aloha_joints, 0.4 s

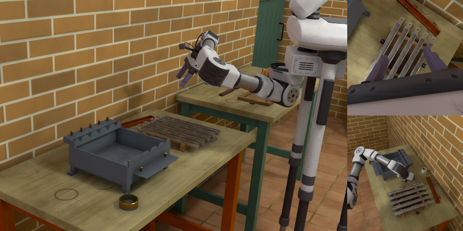R joints -40 106 70 125 97 95 -105, 674 -160 279, 51 0 -86, 28 -94 17, 78. Torso joints 628. Base. Camera 492 1777 792, 10 -94 -33, -99 -13 6
[-0.701, 1.842, 1.224, 2.189, 1.687, 1.660, -1.838, 0.71, 0.628, 0.000, 0.000, 0.000]

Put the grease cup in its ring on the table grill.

[-0.750, 1.795, 1.345, 2.016, 1.859, 1.521, -1.523, 0.71, 0.628, 0.000, 0.000, 0.000]
